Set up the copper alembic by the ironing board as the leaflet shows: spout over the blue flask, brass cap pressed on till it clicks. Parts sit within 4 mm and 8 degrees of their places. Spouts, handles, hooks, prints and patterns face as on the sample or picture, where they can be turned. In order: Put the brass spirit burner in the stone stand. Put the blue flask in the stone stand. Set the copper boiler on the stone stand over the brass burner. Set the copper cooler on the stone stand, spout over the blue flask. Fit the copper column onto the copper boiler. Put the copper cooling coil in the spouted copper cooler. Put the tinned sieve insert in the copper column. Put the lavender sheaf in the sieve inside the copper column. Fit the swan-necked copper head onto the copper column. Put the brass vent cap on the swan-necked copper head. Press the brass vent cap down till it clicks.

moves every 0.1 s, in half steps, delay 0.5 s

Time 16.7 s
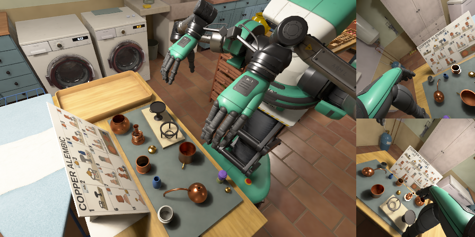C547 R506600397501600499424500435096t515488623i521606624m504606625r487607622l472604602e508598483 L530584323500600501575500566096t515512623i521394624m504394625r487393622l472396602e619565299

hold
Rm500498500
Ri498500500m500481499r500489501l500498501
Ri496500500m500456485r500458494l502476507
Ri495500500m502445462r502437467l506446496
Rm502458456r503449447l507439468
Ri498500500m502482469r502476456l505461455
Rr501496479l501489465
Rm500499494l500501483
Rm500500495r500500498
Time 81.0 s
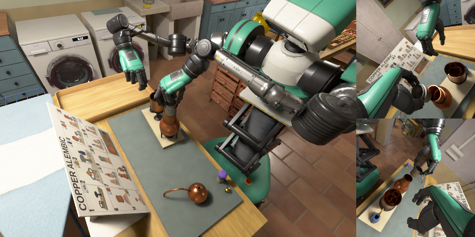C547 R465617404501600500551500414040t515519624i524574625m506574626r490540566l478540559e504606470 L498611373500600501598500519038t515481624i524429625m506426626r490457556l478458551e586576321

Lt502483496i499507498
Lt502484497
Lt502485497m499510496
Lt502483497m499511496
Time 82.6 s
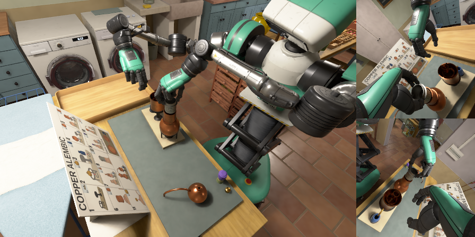C547 R465617404501600500551500414040t515519624i524574625m506574626r490540566l478540559e504606470 L497615379500600500598500519038t516481624i524429626m505427626r490457556l478458551e584573325

L500508500t501482496
L500512500t501481496i499508498m500512496
L502520501
L502530501t502480496
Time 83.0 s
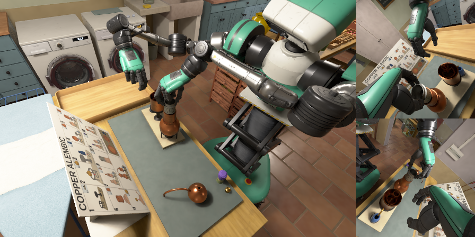C547 R465617404501600500551500414040t515519624i524574625m506574626r490540566l478540559e504606470 L497616379499600499598501519038t515481624i524429625m506427626r490457556l478458551e584573326

L502532501
L502526501
L500518500t501489498i499504499m500507498
L500508500t500499500i500501500m500501500
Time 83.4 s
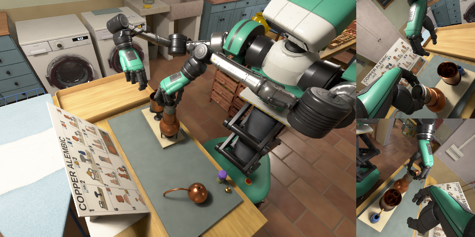C547 R465617404501600500551500414040t515519624i524574625m506574626r490540566l478540559e504606470 L497619380499600499598501519038t515481624i524429625m506427626r490457556l478458551e584574325

L500502500t500501500i500499500m500499500
Lt500501500i500499500m500498500
Lt500502500i500498500m500497500
Lt500503500i500497500m500497500
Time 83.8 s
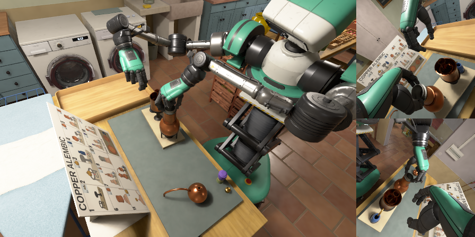C547 R465617404501600500551500414040t515519624i524574625m506574626r490540566l478540559e504606470 L497625380499600499598501519038t515481624i524429625m507427626r490457556l478458551e583577325

Lt500507500i500491500m500494500r500501502l500501501
Lt501506500i500493500r500502506l501502505
Lt501503500r500501505l500502504
Lt500499500r500501503l500500505
L502492501t500498500r500500502l500501504
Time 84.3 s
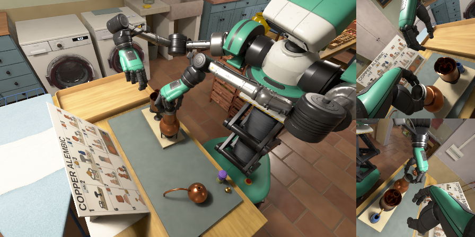C547 R465617404501600500551500414040t515519624i524574625m506574626r490540566l478540559e504606470 L497626380499600499598501519042t514483624i524427625m507425626r490457556l478458551e583578325

L502482501r500500502l501501504
L502472490500498500500t500505500i500494500m500495499r500500502e505480498
L506466472500494500500t500511500i500489500m500489499r500500502
R504500491 L515468449500488500500t500513500i500487500m500488500r500500502
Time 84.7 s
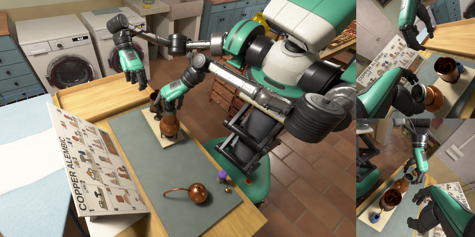C547 R465617404501600500551500414040t515519624i524574625m506574626r490540566l478540559e504606470 L497626379499600499598501519055t515489624i524420625m507419626r490459560l478460554e583578325

R512504475 L522476424500482500500r500500502
R523506451 L523484407500476500500
R535508428 L526490402501472498500r500501501e542490456
R545510417 L526492402501470498500
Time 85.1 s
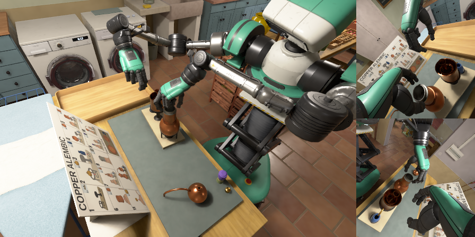C547 R465617404501600500551500414040t515519624i524574625m506574626r490540566l478540559e504606470 L497623379499600499598501520055t515488624i524418625m507418626r490459563l479461559e584576325

R551512413 L526494400501466498500
R557514414 L527496402501466498500
R560516418e498514462 L527498402499466497500
R564516419e500512462 L526500402498464499500
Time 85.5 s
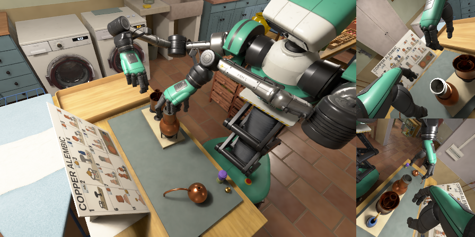C547 R466617400501600500551500414040t515519624i524574625m506574626r490540566l478540559e504607468 L500617366498600499595502530079t515500625i524406625m507406626r490459565l479461559e590574317

R566518423 L526502402500464500500
R569518426 L526504402501466498500e534500478
R573520428 L526506402501468498500e531500481
R576520431 L524506405500472500500e530500483
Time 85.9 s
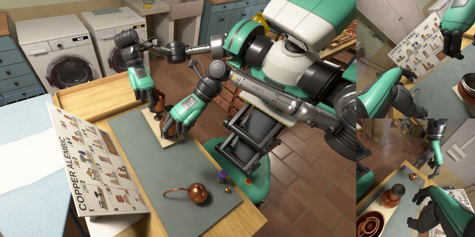C547 R478620379501600500551500414040t515519624i524574625m506574626r490540566l478540559e502611458 L507616342500600500584500555081t515501624i524406625m507406626r490460566l479461559e599573308

R578522435 L523510412500476500500
R579522438 L521510426500482500500
R582526441 L516514446498488499500
R584526446 L510512465498492499500
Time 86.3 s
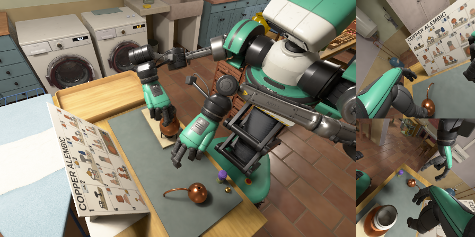C547 R492624362501600501551500414040t515519624i524574625m506574626r490540566l478540559e503614449 L513617320500600501566499575081t515501624i524406625m507406626r490460566l479461559e607573303

R585528449 L504510482
R585532453 L502508492500498500500
R587536459 L502504496
R585540464 L503502499
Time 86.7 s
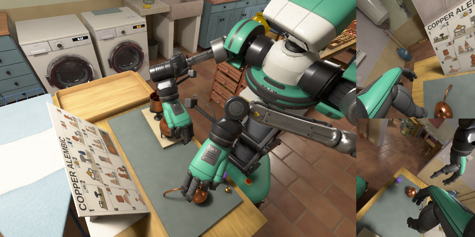C547 R509629347501600501551500414040t515519624i524574625m506574626r490540566l478540559e505618439 L518619301500600502552499586081t515501624i524406625m507406626r490460566l479461559e613575299

R580544469
R566544477
R543540487
R525532494
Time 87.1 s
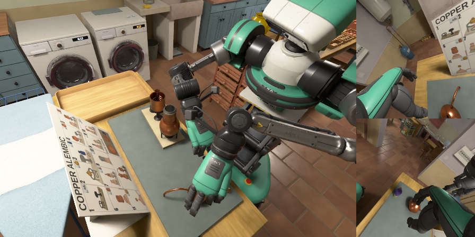C547 R528636336501600501551500414040t515519624i524574625m506574626r490540566l478540559e509623430 L519621296501600501548499588081t515501624i524406625m507406626r490460566l479461559e614576298

R512522499
R503512499
R500506500
hold
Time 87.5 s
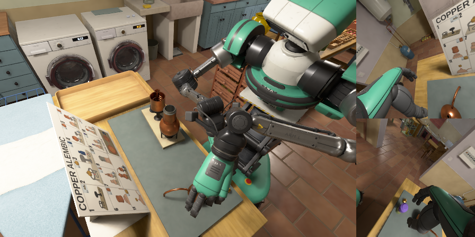C547 R545645329501600501551500414040t515519624i524574625m506574626r490540566l478540559e514628424 L519622296501600501548499588081t515501624i524406625m507406626r490460566l479461559e615576298

R500500500
R500500500
hold
hold
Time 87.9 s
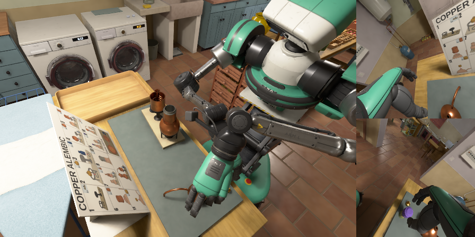C547 R548650328501600500551500414040t515519624i524574625m506574626r490540566l478540559e516630424 L519622296501600501548499588081t515501624i524406625m507406626r490460566l479461559e615576298

R500506500498500499500
R500514500
R500520500
R500524500
R500522500
R500518500t500503500i500498500m500497499
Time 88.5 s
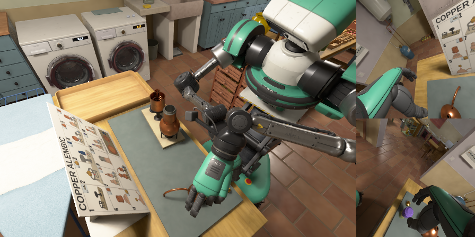C547 R548651328501600500551500414040t515519624i524574625m506574626r490540566l478540559e516630424 L519622296501600501548499588081t515501624i524406625m507406626r490460566l479461559e615576298

R500512500t500505500i500492500m500494499
R500506500i500490500m500495500
Rt500504500i500495500m500496500
Rt499503500i500497500m500496500
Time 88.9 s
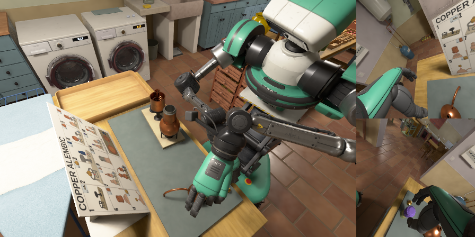C547 R548655327501600500551499414040t515519624i524574625m506574626r490540566l478540559e517632425 L519622296501600501548499588081t515501624i524406625m507406626r490460566l479461559e615576298

Rt499503500i500499500m500496500
Rt499500500i500499500m500501500
Rt501504499i500497499m500499499r500500499l501500499
R501498503t501508499i499496499m500497499r500500497l501500497
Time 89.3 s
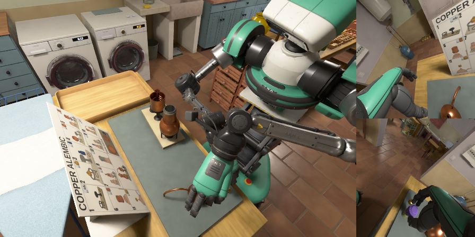C547 R548658327501600500551499414031t516523624i524568625m506570625r490540566l478540559e517633426 L519622296501600501548499588081t515501624i524406625m507406626r490460566l479461559e615576298

R499486502t501508498
R499470502t501505499r500500497
R499450502r500500497l500500498
R496434505l500500498
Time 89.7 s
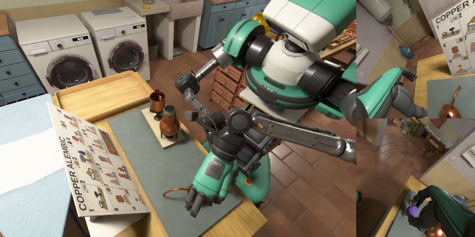C547 R548658327501600500551499414027t515524624i524566626m506567625r490540566l478540559e517633426 L519622296500600501548499588081t515501624i524406625m507406626r490460566l479461559e615576298

R486418516m500498499r500500497l500500498
R475406526e473460501
R463408538t500506499r500501498l500501499e468458512
R454414547i500496499l500501499
